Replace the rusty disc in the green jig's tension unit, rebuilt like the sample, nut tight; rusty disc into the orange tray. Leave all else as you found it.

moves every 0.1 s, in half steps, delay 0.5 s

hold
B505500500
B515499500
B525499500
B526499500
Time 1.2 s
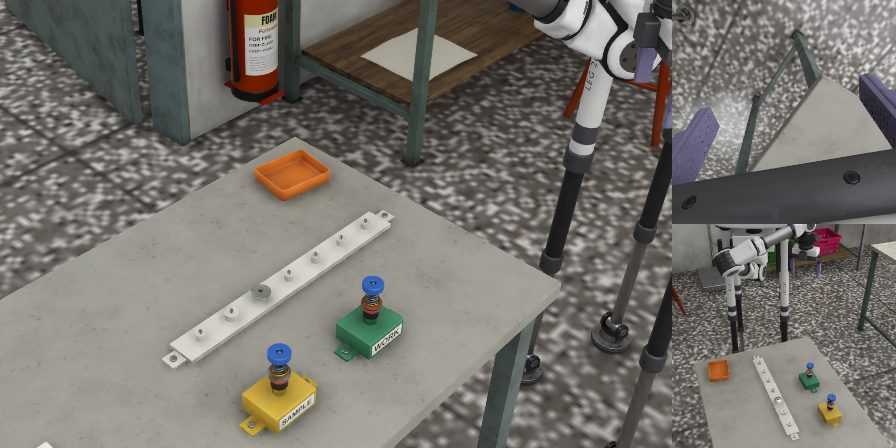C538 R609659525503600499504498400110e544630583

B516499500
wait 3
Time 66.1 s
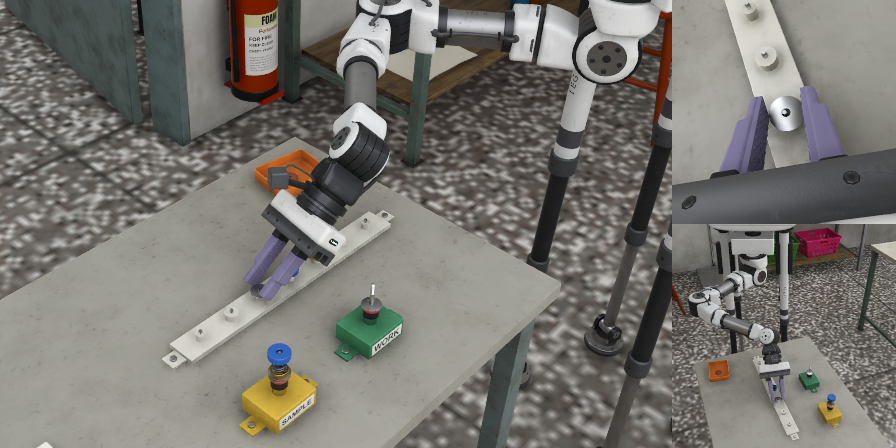C538 R477719494442569456439500580026e524673609

R519438492502484500500
R535426484502472500500
R553430478500464500500
R562442474500462500500
R565456471500464500500
R571464470500464500500
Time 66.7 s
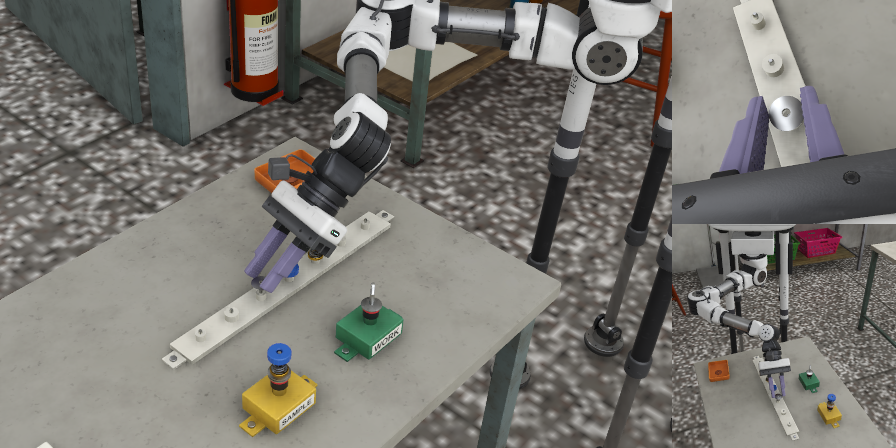C538 R479712493444569454436500577026e524670609

R575474469500462500500
R579480466500462500500
R588490462500462500500
R590502462500464498500
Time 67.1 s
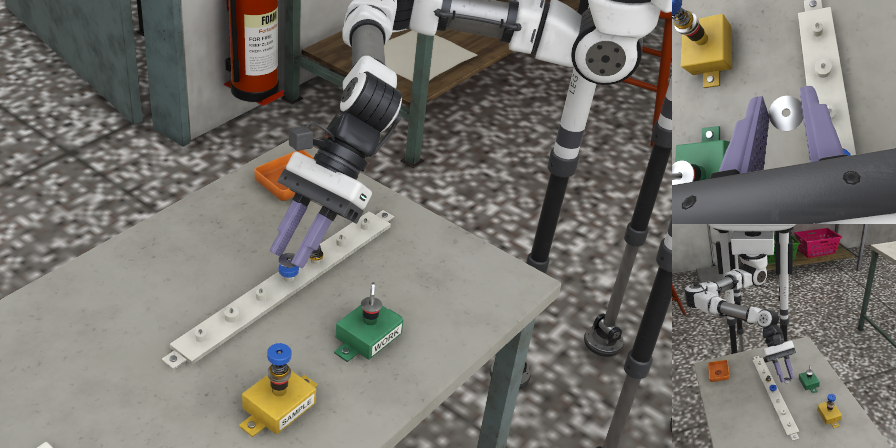C538 R490699488458569441418500558026e525664612

R562514474500476498500
R523522491
R502520500
R498512500
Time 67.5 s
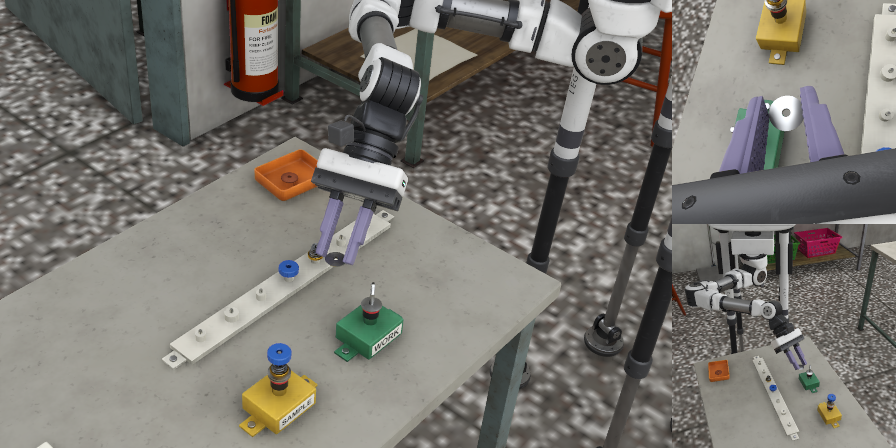C538 R507695480475569432406499534026e525663610

hold
hold
hold
R498502500
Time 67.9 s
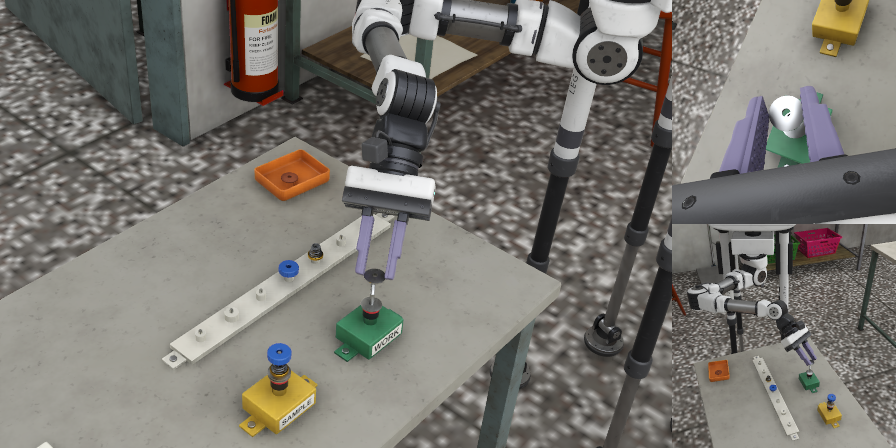C538 R515698477483569430403500523026e524666608

R498504500
R500510502
R500514502
R500518500
R500522500e500504500
R500522500
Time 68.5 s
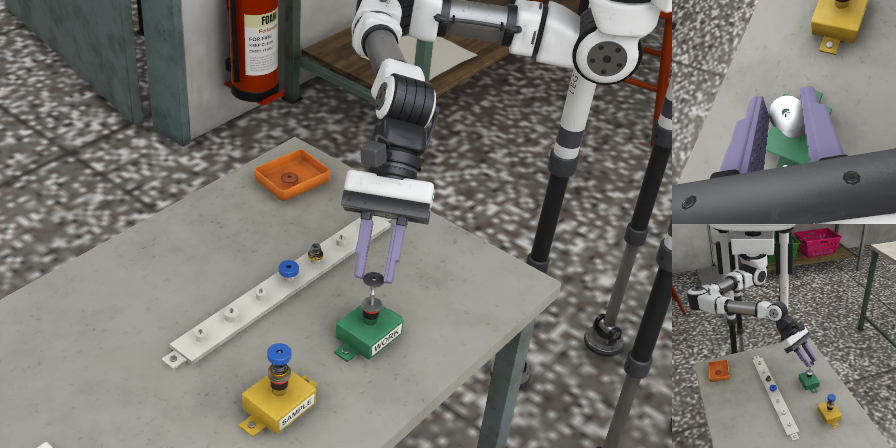C538 R515699477483569430403500524026e524667608

R498516500
R500510500
hold
hold
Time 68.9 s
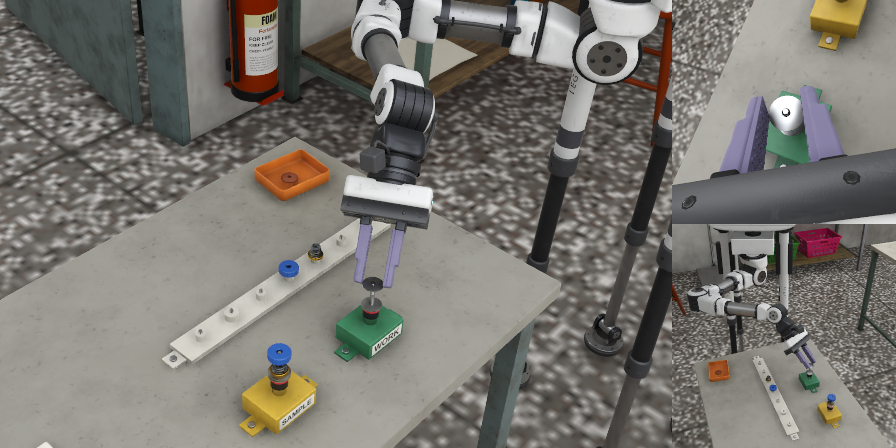C538 R515701477483569430403500524026e524668608

R498502500494500501492
R498500502486500503500
R498500502477500505500
R499500504473500508500
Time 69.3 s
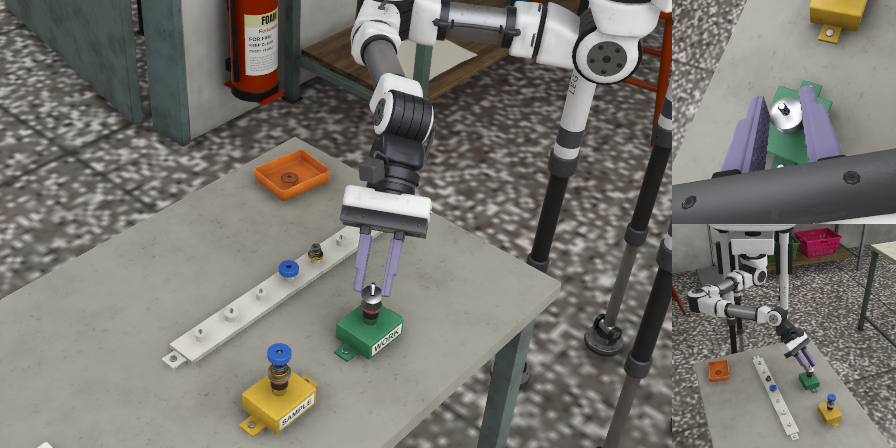C538 R515705477483569430403500524025e524669609

R499502504469500509500
R499504504471500506500
R498502502482500504500
hold
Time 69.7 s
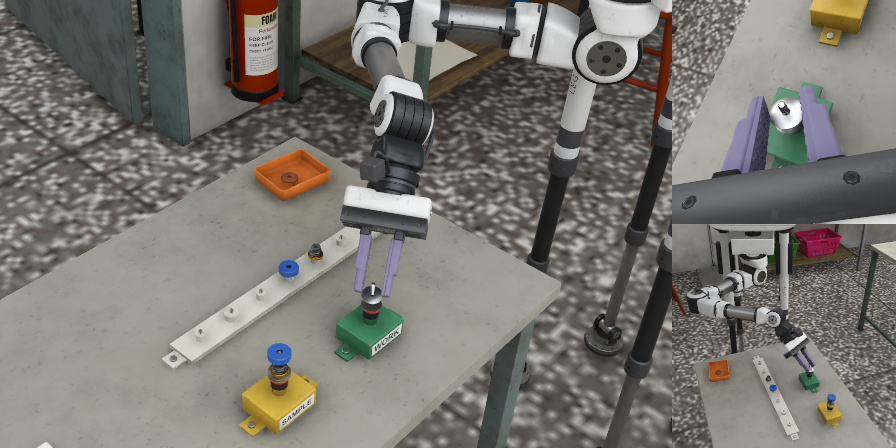C538 R515705477482564425403501523025e525674612

hold
hold
R498506502
R498512502
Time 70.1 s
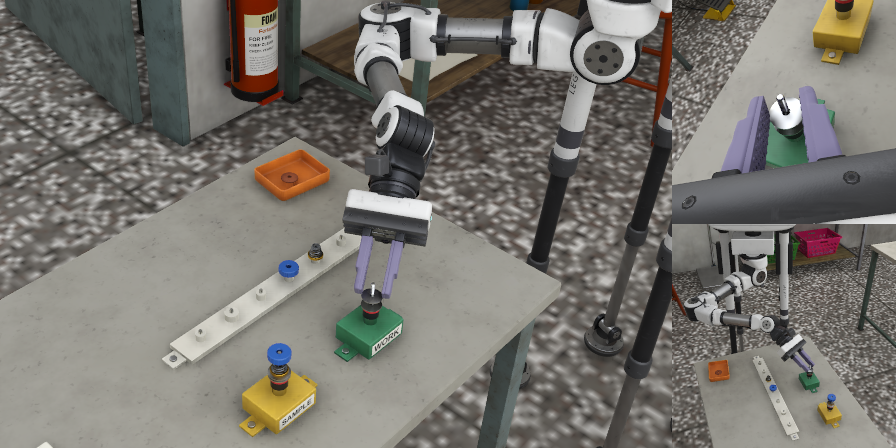C538 R515705478480546414403501523025e527687618

R498516502
R498512502
hold
R498504502500500500513
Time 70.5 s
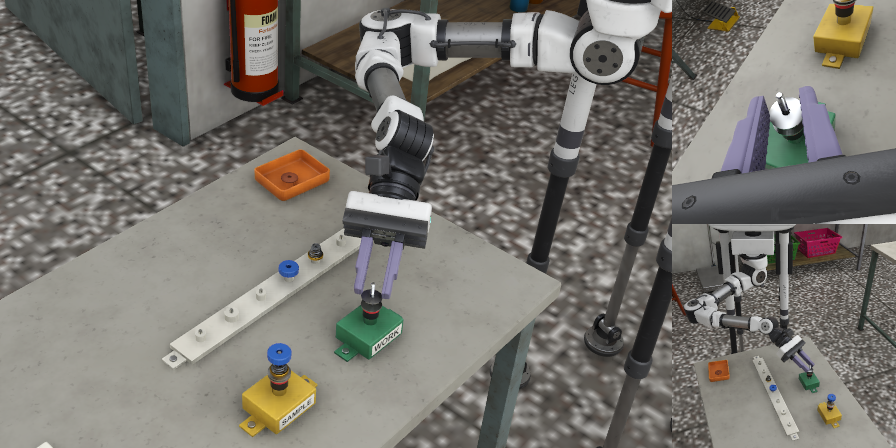C538 R515705478480546413403500523025e527687619

hold
hold
R498504502502498500500
hold
